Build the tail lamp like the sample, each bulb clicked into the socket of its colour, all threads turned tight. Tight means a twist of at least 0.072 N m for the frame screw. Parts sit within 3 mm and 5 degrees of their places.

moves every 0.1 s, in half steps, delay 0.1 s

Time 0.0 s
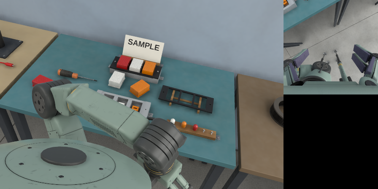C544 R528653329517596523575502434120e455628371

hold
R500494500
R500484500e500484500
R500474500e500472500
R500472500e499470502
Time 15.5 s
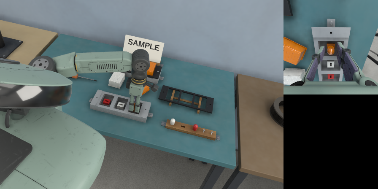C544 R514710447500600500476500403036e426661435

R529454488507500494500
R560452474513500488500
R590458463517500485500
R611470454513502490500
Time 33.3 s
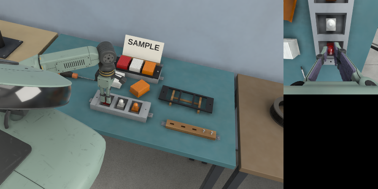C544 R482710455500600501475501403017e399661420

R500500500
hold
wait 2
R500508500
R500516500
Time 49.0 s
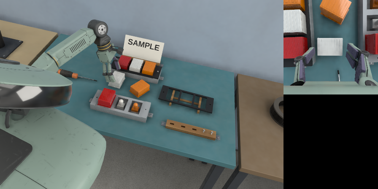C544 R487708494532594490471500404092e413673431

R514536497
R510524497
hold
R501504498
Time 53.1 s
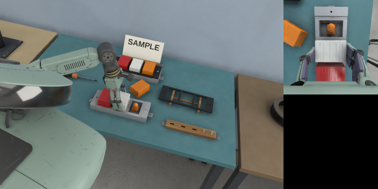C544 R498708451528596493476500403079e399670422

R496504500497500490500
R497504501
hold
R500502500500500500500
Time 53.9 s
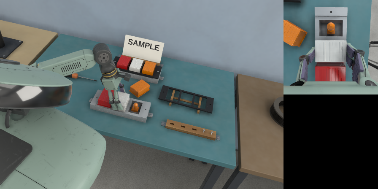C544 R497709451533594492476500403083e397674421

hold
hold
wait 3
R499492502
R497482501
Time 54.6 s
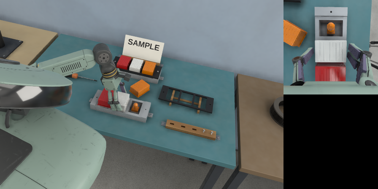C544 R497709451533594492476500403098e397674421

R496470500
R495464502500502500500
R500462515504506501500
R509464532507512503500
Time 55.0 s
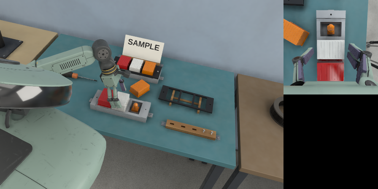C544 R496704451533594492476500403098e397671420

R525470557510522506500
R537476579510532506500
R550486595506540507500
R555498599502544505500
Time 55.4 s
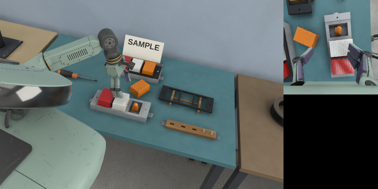C544 R501697462529595493462505408098e407666427

R559512595496544500500
R555524578491538496500
R542534551491528496500
R531540530493518497500
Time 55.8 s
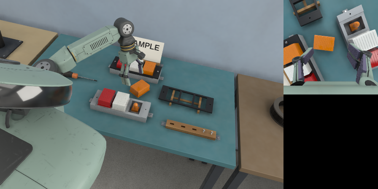C544 R512698480525595481436501423098e430667437

R518538509
R511528500501502498500
R503514497
R501506498
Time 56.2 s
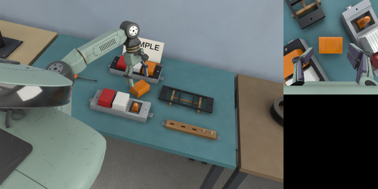C544 R517705484524594476430500429098e437670440

hold
R500500500
R500500500
R503508499
R504518495
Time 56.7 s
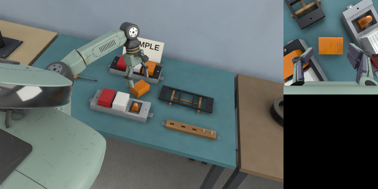C544 R517706483524594476430500429098e436671440

R507530492
R510538491
R510534491
R507526492
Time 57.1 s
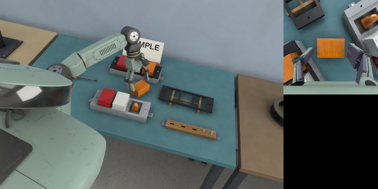C544 R518711482524594477430500429098e436674440

R503512497
hold
hold
R500500500499500502477
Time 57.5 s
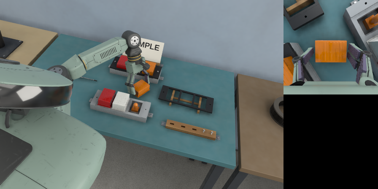C544 R519715481525594476430500429098e436676440

hold
hold
hold
hold
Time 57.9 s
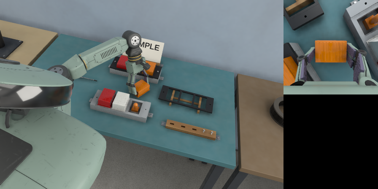C544 R519715481524594476430500429081e436675440

hold
R500498500
R500490500
R501478498
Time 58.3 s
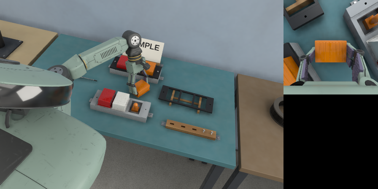C544 R519715481524594476430500429079e436675440

R500460496502498501500
R499444487506494500500
R494426465514482503500
R489418440519470506500
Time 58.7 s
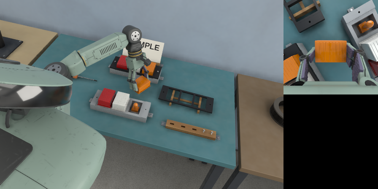C544 R519706479524595480432502426079e435671439

R485422412518460503500
R483438396510454497500
R483464392494452493500
R484486399482458491500
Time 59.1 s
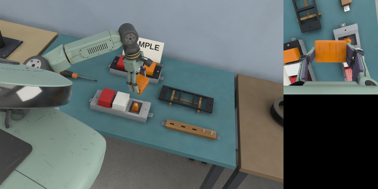C544 R516691461526596498456510411079e421661433

R490512423478468491500
R493530452481482493500
R499536476487492495500
R499528491494498498500
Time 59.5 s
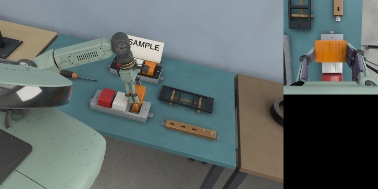C544 R514694447532594492475501403079e411662429

R500514500
hold
R500500500
hold
R500502500
R498510499502500501500
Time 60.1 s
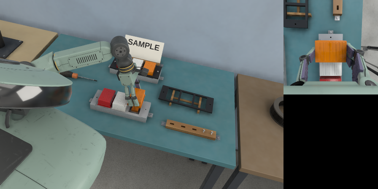C544 R514697447533594491476499403079e410665429

R498522499
R498536499502500505500
R500544500503500508500
R500540500503500508500
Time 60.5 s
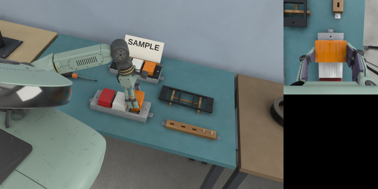C544 R514701447532595492476500403079e410666429

R500528500502500507500
R503516499
R507506498
R504502500500500496500
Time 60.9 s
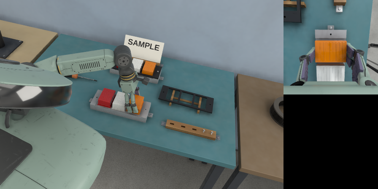C544 R514708447527596493476500403079e411666430

R500504500499500491500
R496506500498500488500
R496506500497500490500
hold
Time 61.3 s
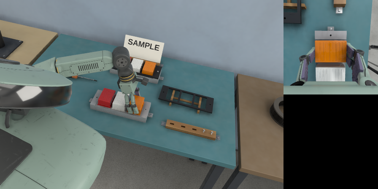C544 R514709447532595493476501403079e409669429

hold
hold
R500502500500500500519
hold
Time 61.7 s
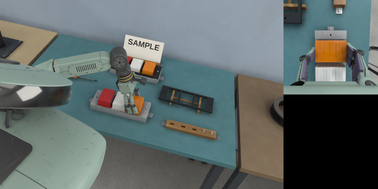C544 R514709447534594492476500403079e408671428

hold
hold
hold
hold
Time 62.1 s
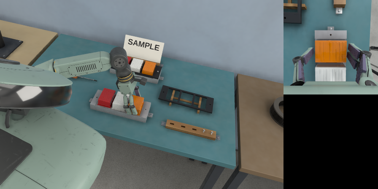C544 R514709447534594492476500403099e408671428

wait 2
R497488501500500500518
R499476502
R516464509501500503500
R540462518502500507500
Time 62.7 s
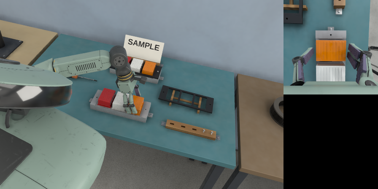C544 R514707447534594492476500403098e408670428

R576466530503500514500
R607474538504502517500
R631484550508502518500
R637500557510502519500
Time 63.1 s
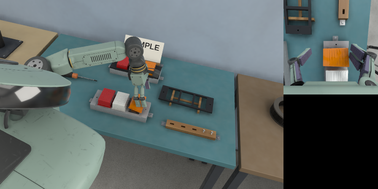C544 R527698451525596492475499403114e426660435

R638506555510502519500
R636504548510502519500
R625512543510500519500
R619518541509500516500
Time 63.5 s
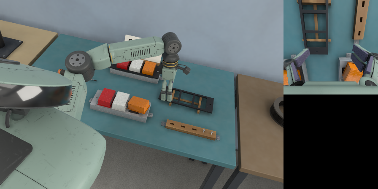C544 R555699462511599495473499404116e463655438

R597528532507502514500
R572536524506502511500
R537536515
R516532509
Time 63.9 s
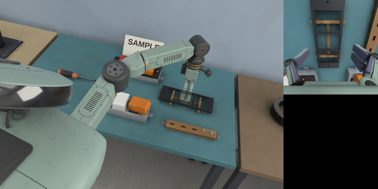C544 R575703468500600499472499404116e494658430

R500520504
hold
hold
hold
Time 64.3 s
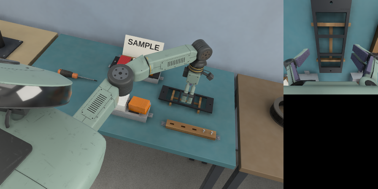C544 R577708469500600500473500404116e497660429

R499508502
R500518500
R500534500
R500540500
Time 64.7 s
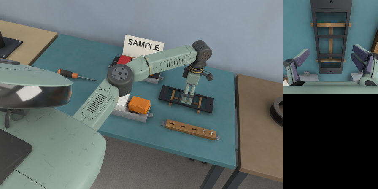C544 R577709469500600500473500404116e496661429

R500538500
R500526500
R500512500
R500504500
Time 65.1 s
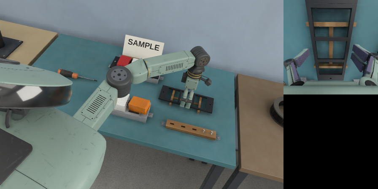C544 R577716469500600500473500404116e495664431

hold
hold
R500500500500500500460
R500500500500500500460
R500500500500500500460
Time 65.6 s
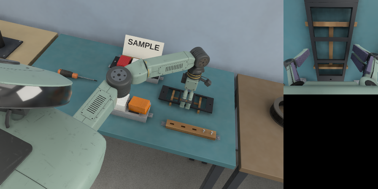C544 R577717469500600500473500404115e495664431

R500500500500500500460
R500500500500500500460
R500500500500500500490
R500500500500500500490
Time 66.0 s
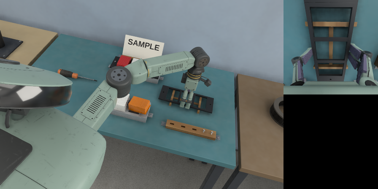C544 R577717469500600500473500404100e495664431

R500500500500500500490
R500494500
R500486500
R496470499
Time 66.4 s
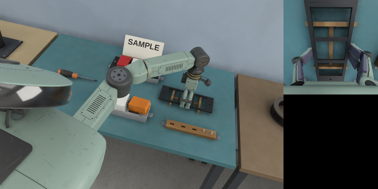C544 R577717469500600500473500404099e495664431

R488452497
R464438492
R435432485
R405438479500498500500
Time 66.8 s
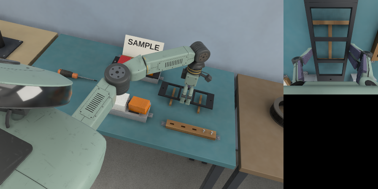C544 R574708468500600500472500404099e492659431

R387448475
R380462472497498501500
R377470473
R376478472
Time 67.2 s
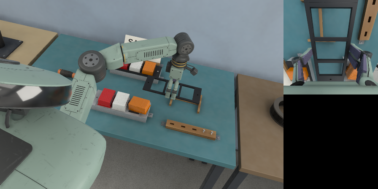C544 R553697463501600501473502404099e467651436

R372484471497498501500
R372492471
R374498471497498501500
R376504472
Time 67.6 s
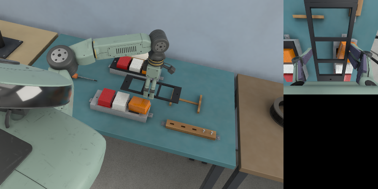C544 R527694458501600501474501403099e441648435

R378512471497498501500
R396522474
R423532482e430528476
R454536490
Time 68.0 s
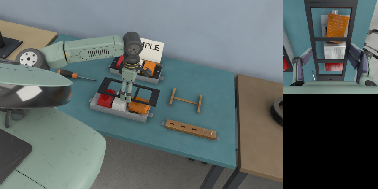C544 R504696452501600501475501403099e417650428

R482532497
R496520499499498502500
R500510500
hold
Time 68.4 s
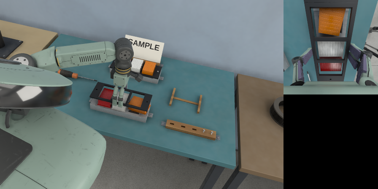C544 R498702451500600500476500403099e412654427

hold
hold
R500504500
R500508500
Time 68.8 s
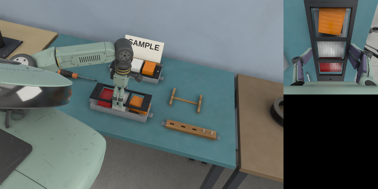C544 R498703451501600500476500403099e411654427

R498512499
R500500500500500500500
R502496501501500503500
hold
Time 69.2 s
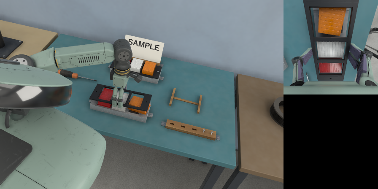C544 R498703451502600500476500403099e411655426

hold
hold
hold
hold
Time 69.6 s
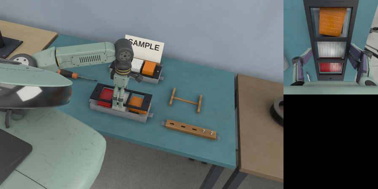C544 R498703451501600500476500403099e411654427

R500500500501500503500
R500502500
hold
R498502499499500502500
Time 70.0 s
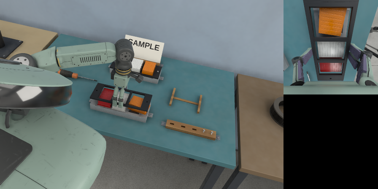C544 R498703451500600500476500403099e412654427

hold
R496500499
hold
R499500497
hold
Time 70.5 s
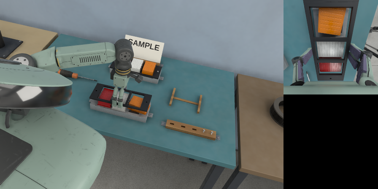C544 R498703451500600500476500403099e411654426

R503502499
hold
R504502501
hold
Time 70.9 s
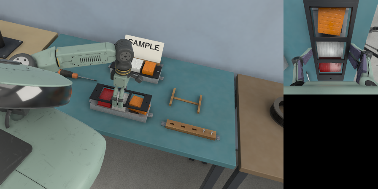C544 R498703450500600500476500403099e412654427

R501500503
hold
R498500499
hold
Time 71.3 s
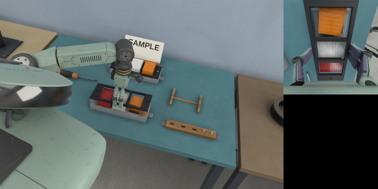C544 R498703451499600500476500403099e412654427

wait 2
R500502500
R500506500
R500510500
R500514500
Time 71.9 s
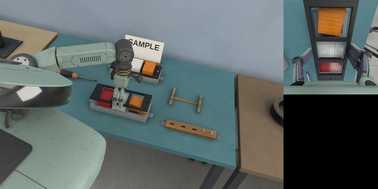C544 R498703451500600500476500403099e412654427

R500500500500500500500
R500494500501500503500
hold
hold
